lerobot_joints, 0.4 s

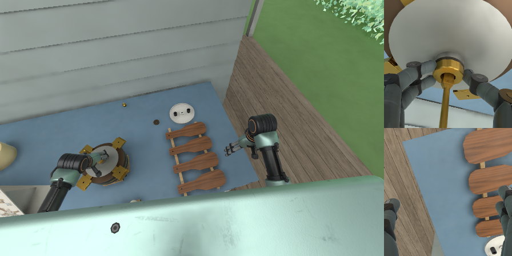R joints -9 10 119 10 -109 -85, 358 -270 247, 0 0 -100, 0 100 0, 126, tips 0 -75 146, 12 74 147, -12 74 147. L joints -18 34 100 19 -59 -48, 413 441 169, 38 16 -91, -51 86 -6, 33, tips 0 27 145, 12 -22 146, -12 -24 146. Torso joints 932. Base. Camera 118 -5 917, 50 -5 -87, -10 -99 0
{"right_j1.pos": -9.0, "right_j2.pos": 9.8, "right_j3.pos": 118.6, "right_j4.pos": 10.3, "right_j5.pos": -109.3, "right_j6.pos": -85.0, "right_grip.pos": 100, "right_thumb_x.pos": 0.0, "right_thumb_y.pos": -74.9, "right_thumb_z.pos": 145.6, "right_index_x.pos": 11.5, "right_index_y.pos": 73.6, "right_index_z.pos": 146.7, "right_middle_x.pos": -11.5, "right_middle_y.pos": 73.6, "right_middle_z.pos": 146.7, "left_j1.pos": -18.1, "left_j2.pos": 33.8, "left_j3.pos": 100.3, "left_j4.pos": 18.7, "left_j5.pos": -59.4, "left_j6.pos": -47.9, "left_grip.pos": 26, "left_thumb_x.pos": 0.0, "left_thumb_y.pos": 26.5, "left_thumb_z.pos": 144.8, "left_index_x.pos": 11.5, "left_index_y.pos": -22.5, "left_index_z.pos": 145.6, "left_middle_x.pos": -11.5, "left_middle_y.pos": -24.0, "left_middle_z.pos": 145.9, "t1.pos": 932.3, "forward.pos": 0.0, "left.pos": 0.0, "turn_left.pos": 0.0}

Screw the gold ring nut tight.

{"right_j1.pos": -9.0, "right_j2.pos": 9.8, "right_j3.pos": 118.6, "right_j4.pos": 10.3, "right_j5.pos": -109.3, "right_j6.pos": -85.0, "right_grip.pos": 100, "right_thumb_x.pos": 0.0, "right_thumb_y.pos": -74.9, "right_thumb_z.pos": 145.6, "right_index_x.pos": 11.5, "right_index_y.pos": 73.6, "right_index_z.pos": 146.8, "right_middle_x.pos": -11.5, "right_middle_y.pos": 73.6, "right_middle_z.pos": 146.8, "left_j1.pos": -19.2, "left_j2.pos": 43.8, "left_j3.pos": 93.8, "left_j4.pos": 49.5, "left_j5.pos": -50.0, "left_j6.pos": -96.7, "left_grip.pos": 14, "left_thumb_x.pos": 0.0, "left_thumb_y.pos": 4.1, "left_thumb_z.pos": 136.5, "left_index_x.pos": 11.5, "left_index_y.pos": -7.6, "left_index_z.pos": 140.6, "left_middle_x.pos": -11.5, "left_middle_y.pos": -6.2, "left_middle_z.pos": 140.0, "t1.pos": 932.2, "forward.pos": 0.1, "left.pos": -0.1, "turn_left.pos": 0.0}
